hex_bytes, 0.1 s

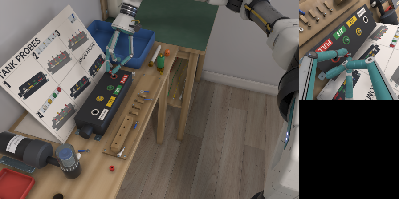R -136 634 735, -31 75 -58, -94 -35 5, 33, tips 0 -11 200, -38 -22 150, -11 7 200. Base. Camera 741, 1 73 68, 100 -1 0

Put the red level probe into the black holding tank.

7CD7DF81B800800800E59800800800800800800800800800800800800
